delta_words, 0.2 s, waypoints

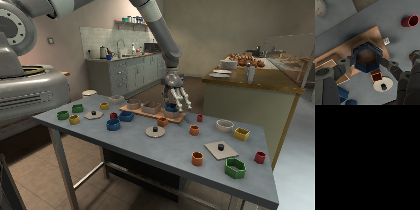R 82 339 844, 4 100 -5, 55 -6 -83, 65, tips 0 -46 176, 30 112 167, 0 42 178, -30 111 168. Base. Camera 1271, 0 38 93, 100 0 0

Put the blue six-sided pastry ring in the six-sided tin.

R down 4 tipaway 0 close 14t500503499i500500500m500495499r500500500 B500500500
